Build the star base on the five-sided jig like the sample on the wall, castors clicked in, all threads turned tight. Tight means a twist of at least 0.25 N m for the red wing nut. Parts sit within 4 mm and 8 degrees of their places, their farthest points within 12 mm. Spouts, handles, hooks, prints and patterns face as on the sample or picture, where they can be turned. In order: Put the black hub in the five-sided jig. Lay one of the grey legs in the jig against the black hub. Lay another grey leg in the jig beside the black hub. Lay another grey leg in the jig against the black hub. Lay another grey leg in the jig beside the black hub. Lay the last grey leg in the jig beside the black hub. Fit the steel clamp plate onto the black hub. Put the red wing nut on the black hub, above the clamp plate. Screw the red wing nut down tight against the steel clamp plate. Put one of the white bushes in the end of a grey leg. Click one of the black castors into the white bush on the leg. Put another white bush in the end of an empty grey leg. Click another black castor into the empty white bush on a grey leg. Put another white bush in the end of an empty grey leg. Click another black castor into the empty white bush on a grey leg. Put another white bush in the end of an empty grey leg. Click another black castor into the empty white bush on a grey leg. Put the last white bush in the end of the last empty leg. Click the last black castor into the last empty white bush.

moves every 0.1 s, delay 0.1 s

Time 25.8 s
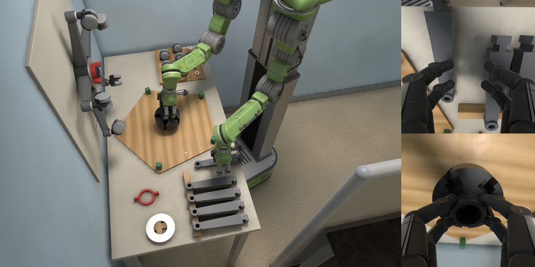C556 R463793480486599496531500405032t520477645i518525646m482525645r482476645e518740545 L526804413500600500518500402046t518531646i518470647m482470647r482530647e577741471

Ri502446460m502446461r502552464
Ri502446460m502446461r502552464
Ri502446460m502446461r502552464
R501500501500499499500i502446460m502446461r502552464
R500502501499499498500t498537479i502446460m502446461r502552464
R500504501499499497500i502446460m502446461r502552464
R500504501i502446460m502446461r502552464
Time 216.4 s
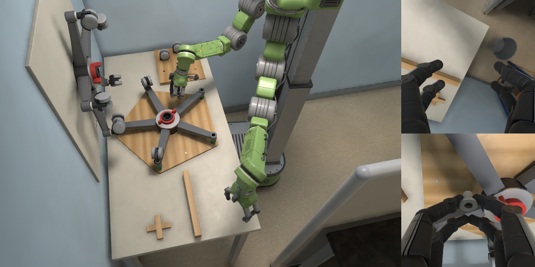C556 R473792505474596493520498402011t518487647i518514646m482506644r482494644e546747561 L540768353500600500556500417078t518547646i518453647m482453646r482547647e559722426

R530498451
R533499453498500500500
R535499453
R537500456
R539499458499499500500
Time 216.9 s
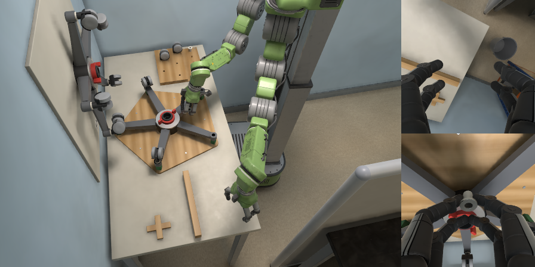C556 R488792480474596492519497402011t518487647i518514646m482506644r482494644e547744549 L540768353500600500556500417078t518547646i518453647m482453646r482547647e559722426

R540500460
R541502461
R538504467499500500500
R534505472
R525506482
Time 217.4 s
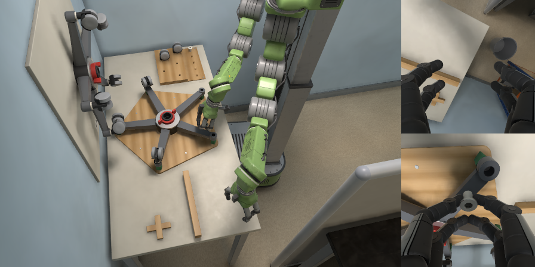C556 R508793459473596491520496402011t518487647i518514646m482506644r482494644e552739537 L540768353500600500556500417078t518547646i518453647m482453646r482547647e559722426

R516504489
R508502496
R503500499
R501499501499500500500
hold
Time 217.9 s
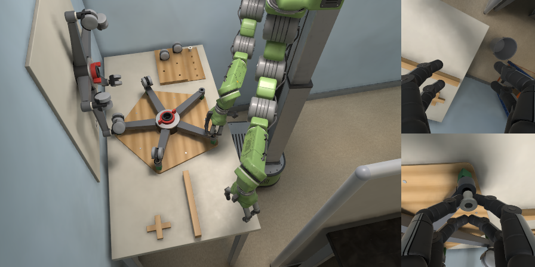C556 R516795453473596491520496402011t518487647i518514646m482506644r482494644e554738533 L540768353500600500556500417078t518547646i518453647m482453646r482547647e559722426

hold
R501501502500500501500
R501503502500500502500
R501503503500500502500
hold
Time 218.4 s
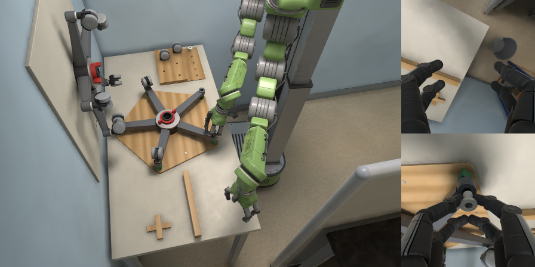C556 R515796453472595490520496402011t518487647i518514646m482506644r482494644e555738534 L540768353500600500556500417078t518547646i518453647m482453646r482547647e559722426

R501500502499500501500
hold
hold
hold
hold
R501501501
